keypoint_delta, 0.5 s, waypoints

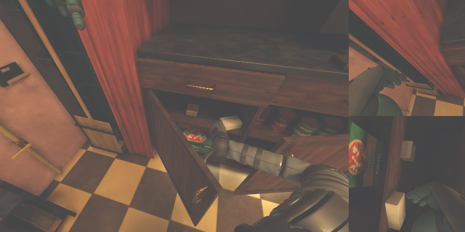R 239 565 428, 68 66 33, -43 0 90, 96, tips 15 -9 124, 21 102 125, 4 102 125, -12 103 122, -28 102 103. L -189 60 338, 0 100 0, 44 0 -90, 96, tips 15 12 123, 21 -106 124, 4 -106 125, -13 -107 122, -28 -104 102. Camera 670, 0 71 70, 100 0 0

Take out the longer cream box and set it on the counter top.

R501541500497500504501502496t500500500i499500500m500500500r500500500l500500500 L501541499499500501499500501
